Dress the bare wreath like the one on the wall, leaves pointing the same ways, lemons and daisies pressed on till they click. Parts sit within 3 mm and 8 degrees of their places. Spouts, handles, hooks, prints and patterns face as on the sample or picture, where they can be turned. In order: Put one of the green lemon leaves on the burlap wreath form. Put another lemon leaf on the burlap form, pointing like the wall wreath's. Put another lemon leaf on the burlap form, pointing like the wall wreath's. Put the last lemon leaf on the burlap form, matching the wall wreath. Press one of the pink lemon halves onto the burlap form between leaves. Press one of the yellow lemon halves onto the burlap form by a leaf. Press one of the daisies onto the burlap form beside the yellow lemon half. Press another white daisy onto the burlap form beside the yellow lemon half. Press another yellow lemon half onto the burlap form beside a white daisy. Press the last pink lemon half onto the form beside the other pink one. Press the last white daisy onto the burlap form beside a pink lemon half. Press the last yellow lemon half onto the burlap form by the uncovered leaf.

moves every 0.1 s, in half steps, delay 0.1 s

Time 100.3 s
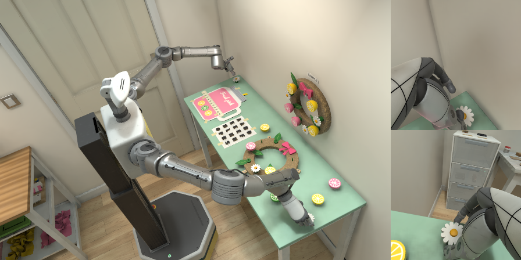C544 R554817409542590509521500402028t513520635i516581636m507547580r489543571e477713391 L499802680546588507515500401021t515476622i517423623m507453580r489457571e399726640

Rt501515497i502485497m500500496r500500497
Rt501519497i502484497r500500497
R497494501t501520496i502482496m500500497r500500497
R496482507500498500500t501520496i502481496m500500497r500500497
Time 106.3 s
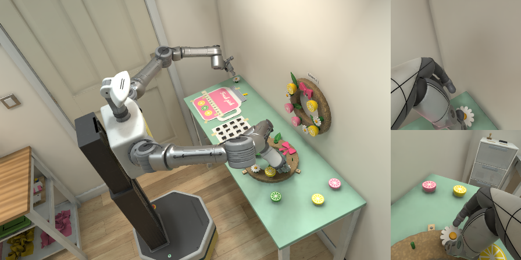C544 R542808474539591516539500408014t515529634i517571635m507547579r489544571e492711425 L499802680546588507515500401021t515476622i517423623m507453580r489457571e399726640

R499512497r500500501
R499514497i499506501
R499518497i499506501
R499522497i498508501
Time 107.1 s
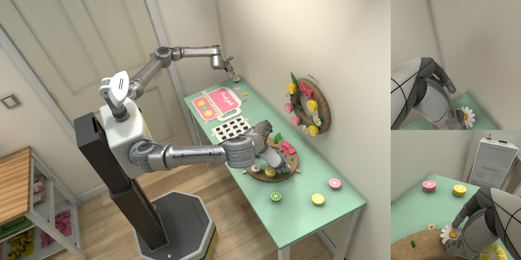C544 R542808474540590516539499408014t515528634i517571635m507547580r489544571e492712425 L499802681547588507515500401021t515476622i517423623m507453580r489457571e399726640

R498504496i498508502
hold
Rt500500499i498508501
Rt500501500
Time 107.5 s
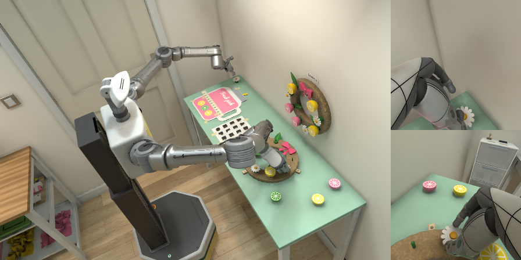C544 R542808474539590516539499408017t515527635i516573636m507547580r489544571e492712425 L499802680546588507515500401021t515476622i517423623m507453580r489457571e399726640

R499500495t500498499i499512500
R498496496t499494500i499517500
Rt499491500
R498494499i501501500
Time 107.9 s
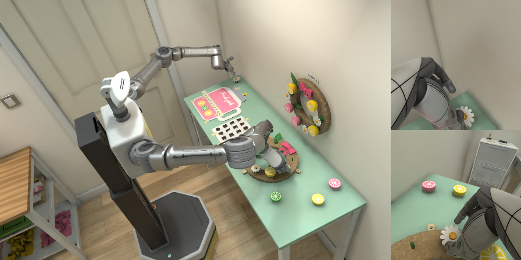C544 R542808474539591516539500408024t514525634i515584636m507547580r489544571e492712425 L499802680546588507515500401021t515476622i517423623m507453580r489457571e399726640

Ri501496500
Ri501495500
R500498496t499497500i500500499
R507492483t499494500i500505500
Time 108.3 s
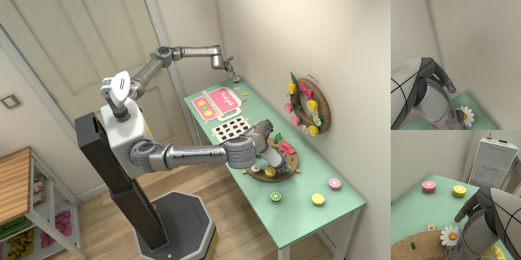C544 R542807474539591516539500408031t513518634i516585636m507547580r489544571e492712425 L499802680546588507515500401021t515476622i517423623m507453580r489457571e399726640

R518484466
R530482441501504498500
R543486419501506498500
R553492406501506498500
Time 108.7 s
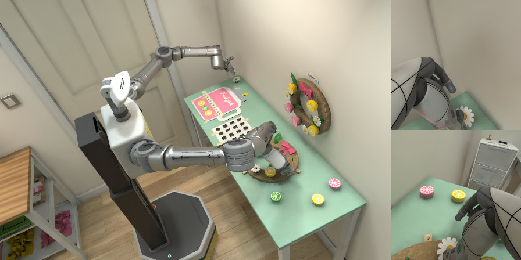C544 R546805467540590516538500407039t512513634i516589636m507547580r489544571e490710419 L499802680546588507515500401021t515476622i517423623m507453580r489457571e399726640

R555496402501506498500
R555500402501508498500
R552504403501508498500e489510471
R547512412501506498500e493512480
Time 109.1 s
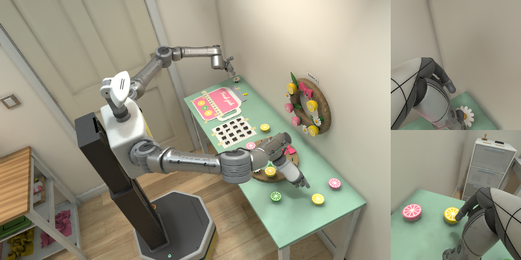C544 R558804446541590515533500406039t512512634i516590636m507547580r489544571e486710408 L499802680546588507515500401021t515476622i517423623m507453580r489457571e399726640

R539520426500506496500
R525526454500506496500
R512524479
R503514495
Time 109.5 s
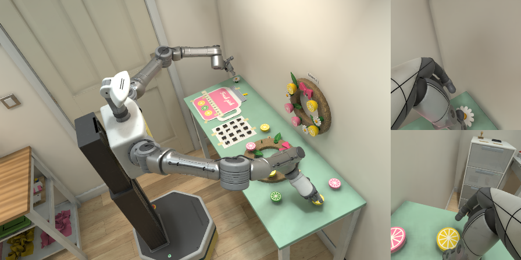C544 R567809431543589513529500404039t512512634i516590636m507547580r489544571e485713404 L499802680546588507515500401021t515476622i517423623m507453580r489457571e399726640

hold
hold
hold
hold
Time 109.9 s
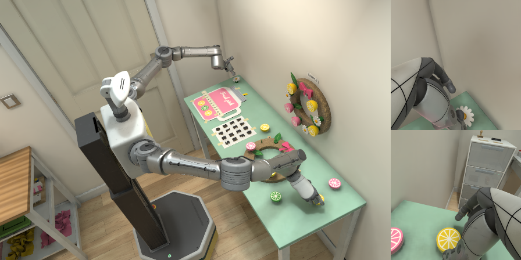C544 R568811430543589513528500404039t512512634i516590636m507547580r489544571e485715404 L499802680546588507515500401021t515476622i517423623m507453580r489457571e399726640

hold
R497498501
hold
R497498501
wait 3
R500508500
R502518501
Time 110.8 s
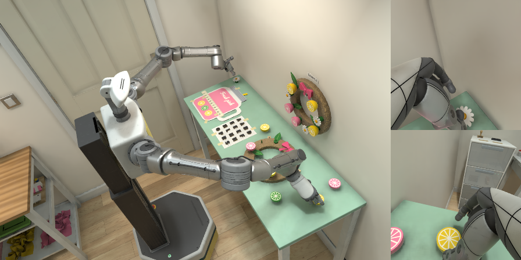C544 R568811430543589513528500404039t512512634i516590636m507547580r489544571e485715404 L499802680546588507515500401021t515476622i517423623m507453580r489457571e399726640

R504524500
R504522500499502502500t500502500i500499500
R503518502t501505500i500495500
R501512503t501509500i500492500
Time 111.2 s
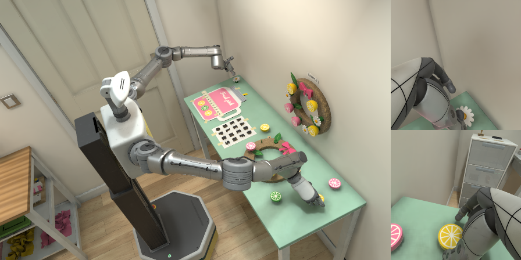C544 R569816430543590512528500404039t512513634i516589636m507547580r489544571e487718406 L499802680546588507515500401021t515476622i517423623m507453580r489457571e399726640

R500504500t501509500i500490500
R498500499t501508500i500489500
Rt500499499i501496499
Rt500507498i501490498m500500498r500500498
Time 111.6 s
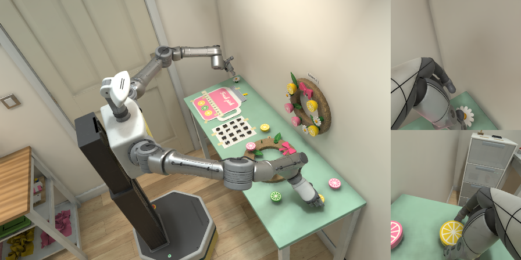C544 R570818431543590512527500404029t513519635i516582636m507547580r489544571e487719408 L499802680546588507515500401021t515476622i517423623m507453580r489457571e399726640

Rt501515497i502484497m500500496r500500497
Rt501519497i502484497r500500497
R497494501t502521496i502481496m500500497r500500497
R495482509498496499500t502520496m500500497r500500497
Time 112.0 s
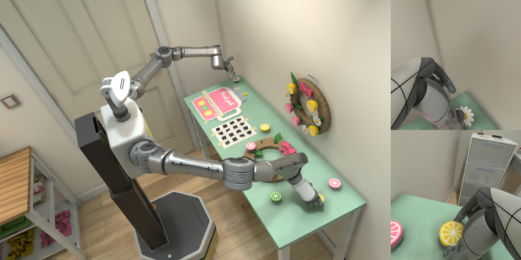C544 R570818431542590512528500404028t513519634i517580635m507547577r489544568e487720408 L499802680546588507515500401021t515476622i517423623m507453580r489457571e399726640

R491468523500492500500t502520496m500500497r500500497
R485460549500486500500t501519497m500500497r500501497
R478460573500482500500t501519497m500500497r500501497
R474464591500480500500t501520496m500500497r500501497
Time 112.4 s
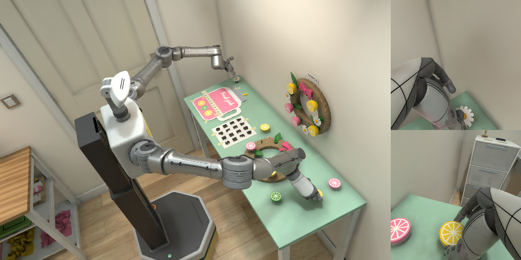C544 R568812436542590515533500406028t513519634i516580635m507547573r489544564e487716407 L499802680546588507515500401021t515476622i517423623m507453580r489457571e399726640

R472470599500478500500t502520496m500500497
R471476604500478500500t502520496m500501497r500501498e515484546
R472478607500480500500t502520496
R471482604500480500500t502520496r500502499
